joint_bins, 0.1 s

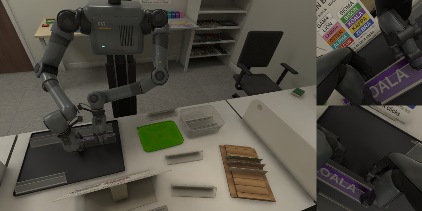R joints 12 38 -30 97 46 -83 32, 457 -224 39, -59 14 -79, 80 8 -59, 28, tips 16 23 123, 25 64 124, 6 70 124, -13 41 61. L joints 42 8 -89 82 1 -83 104, 452 -131 47, 6 1 -100, -99 -9 -6, 60, tips 17 15 121, 25 -62 125, 6 -62 125, -14 -62 121. Torso joints 729. Base. Camera 1032 29 814, -71 18 -68, 18 98 7

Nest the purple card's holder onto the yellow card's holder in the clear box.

128 128 128 128 128 128 128 34 128 128 128 128 128 128 128 128 128 128 128 128 128 128 128 128 128 128 128 159 128 128 128 128 128 128 128 128 128 128 128 128 128 128 128 128
